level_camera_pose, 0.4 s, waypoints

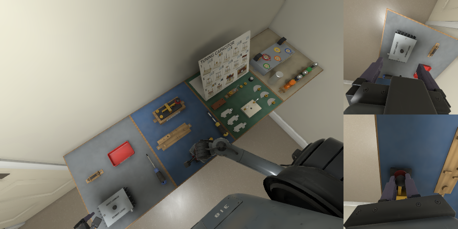R 141 893 98, 0 100 0, -77 0 64, 26. L -298 738 -200, 0 99 14, -69 -10 71, 94. Base. Head -36 69. Camera 956, 0 93 36, 100 0 0
R535723274500600500423500564026 L426684200500599514431490571094 B500500500 E500500

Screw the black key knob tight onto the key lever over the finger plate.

R535723274500600500423500564036 E501500
